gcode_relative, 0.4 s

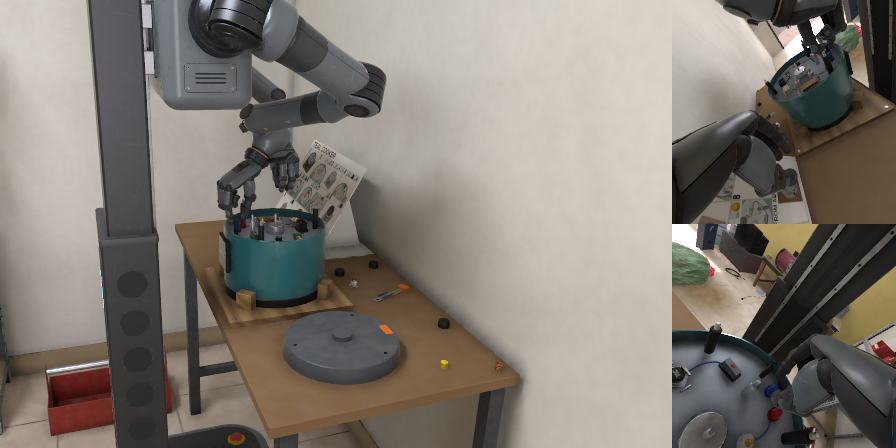R 148 99 199, -3 -1 -100, -97 -26 3, 6, tips 17 31 124, 25 62 125, 6 44 74, -13 40 66. L 331 330 203, 0 0 -100, -17 99 0, 22, tips 17 -28 123, 25 -66 124, 6 -66 124, -13 -41 67. Base. Camera -178 -1300 682, 37 87 -33, 93 -37 5

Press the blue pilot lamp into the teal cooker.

T1 G91 G1 X-1.2 Y0.4 Z13.7 A0.8 B-2.0 C0.0 S0.0
T1 M100 (thumb) 0.0 6.1 0.1
T1 M100 (index) -0.5 -7.7 0.1
T2 G91 G1 X0.0 Y0.0 Z0.0 A0.0 B0.0 C0.0 S22.4
